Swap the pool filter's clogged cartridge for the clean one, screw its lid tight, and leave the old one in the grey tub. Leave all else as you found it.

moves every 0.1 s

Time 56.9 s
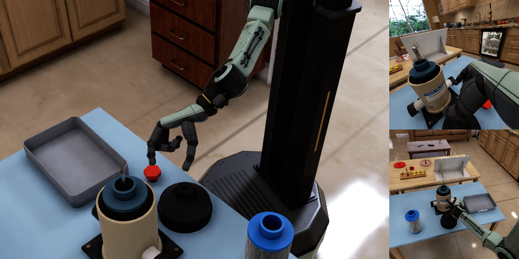C543 R480739480486573433402500521046t520512648i520600650m508552590r487548579e551686593

R471463482500493500500
R470464479500493500500
R470466478500494501500
R471469477500495501500
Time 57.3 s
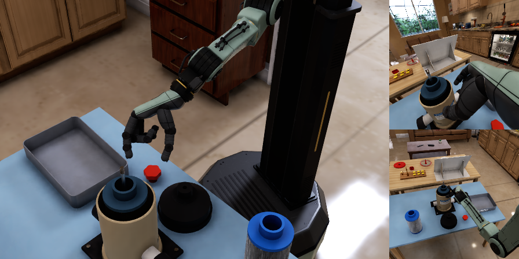C543 R467723471493573432401500511046t520512648i520600650m508552590r487548579e546686583

R474473479500496500500
R480479484500497500500
R487486490
R494493495
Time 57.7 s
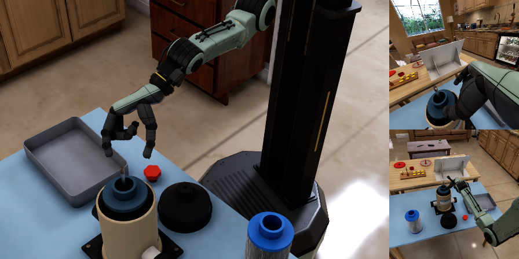C543 R458714463496573432400500506046t520512648i520600650m508552590r487548579e539684574

hold
hold
R500505495t500503500i500498500
R499512488t500505500i500495500
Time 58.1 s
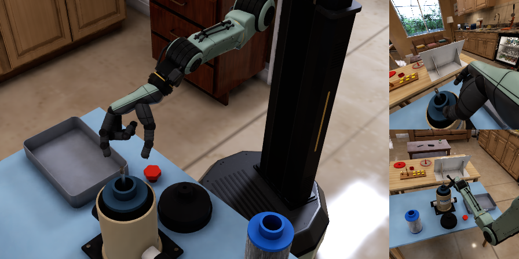C543 R457714462496573432400500506045t520512648i520600650m508552590r487548579e538684573

R499519482t500507500i500494500m500500499
R499523478t500501500i500499500m500501500
R499521480t500501500i500498500
R499517485i500499500
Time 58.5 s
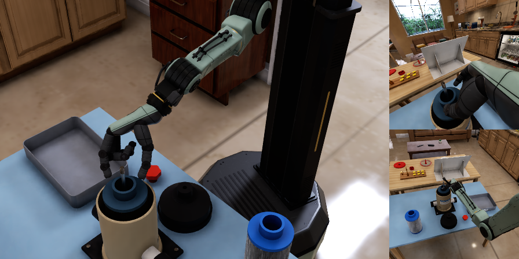C543 R457723453496573432400500506039t520517648i520596650m508553590r487548579e535682567

R500513488i500499500
R500510491t500501500i500499500
R500505495t500504500i500496500m500499500
Ri500495500
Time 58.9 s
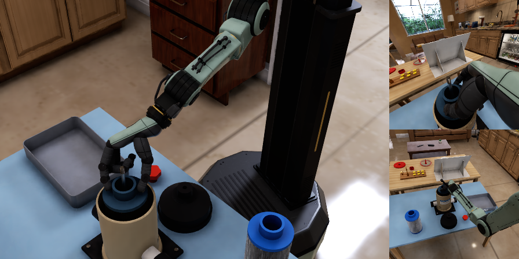C543 R457728449496573432400500506037t520518648i520594650m508553590r487548579e534681563

Rt500504500i500495500
Rt500504500i499500500
Rt500499500i500499500
Rt500508499i501491499m500500498r500500499
R500499500t501516498i503482497m500499496r500500496
R500491500t501523496i503477495
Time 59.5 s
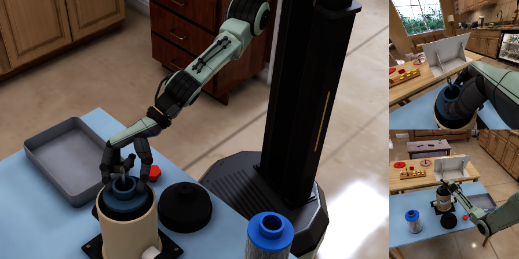C543 R457728449496573432400500506031t520522648i520590650m508552588r487548578e534681563

R500481500m500500496r500500496
R500467500t502524495i502477495m500500496r500500497
R500456501i503477495m500500496r500500497
R500449500t503524495m500500496r500501497
